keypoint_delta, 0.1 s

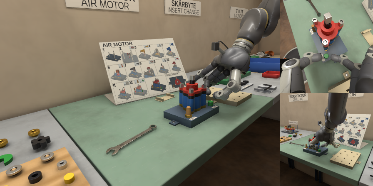R 230 189 550, -57 81 -15, -20 4 98, 25, tips 0 -25 158, 30 124 157, 0 23 160, -30 123 158. Base. Camera 250, -2 28 96, 100 7 0

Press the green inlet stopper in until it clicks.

R483485495530521514536522506t500500500i500500500m500500500r500501499 B500500500
